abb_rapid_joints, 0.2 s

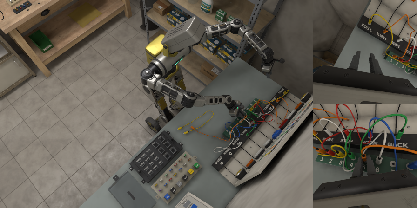R joints 89 -9 -120 56 -127 37 77, 633 115 899, 70 26 -66, 35 -94 0, 12. L joints 103 59 -105 75 -95 68 33, 582 437 1010, 39 11 -91, 27 -96 0, 28. Torso joints 417. Base. Camera 725 -737 2469, -34 29 -89, 71 70 -5
T_ROB_R: MoveAbsJ [88.8,-8.6,-120.0,55.8,-127.0,37.2,76.8], vmax, fine, tool0;
T_ROB_R: g_MoveTo 11.7;
T_ROB_L: MoveAbsJ [103.3,59.2,-104.5,74.8,-95.3,68.3,32.7], vmax, fine, tool0;
T_ROB_L: g_MoveTo 27.6;
Set_torso [417.2];
Set_base [0.0,0.0,0.0];

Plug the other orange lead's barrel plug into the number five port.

T_ROB_R: MoveAbsJ [88.8,-8.6,-119.9,55.7,-126.3,37.4,76.2], vmax, fine, tool0;
T_ROB_R: g_MoveTo 0.0;
T_ROB_L: MoveAbsJ [103.4,59.3,-104.5,74.9,-95.4,68.3,32.8], vmax, fine, tool0;
Set_base [-0.3,-0.1,0.0];
